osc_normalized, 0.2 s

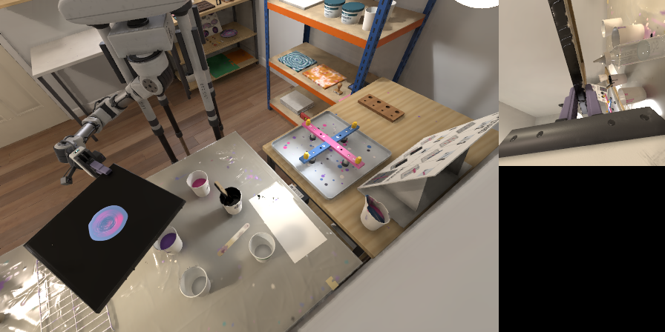R 638 -140 226, 59 80 0, 1 0 -100, 16. Base. Camera 1125 299 774, -61 1 -79, 14 99 -9

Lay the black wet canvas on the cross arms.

[-0.148, 0.205, 0.008, -0.011, 0.000, 0.155, 0.98, 0.000, 0.000, 0.000]
